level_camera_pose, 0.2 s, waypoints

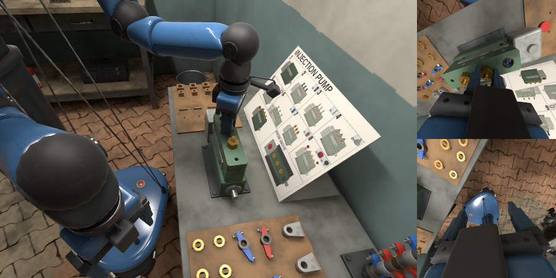R -136 409 123, 0 100 0, -56 0 -83, 94. L 65 411 420, 0 100 0, 37 0 93, 27. Base. Camera 590, 2 74 67, 100 -3 0
R466602281500600500444500417094 L516603355500600500537500593027 B500500500

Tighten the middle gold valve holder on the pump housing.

L516603355500600500536500593037
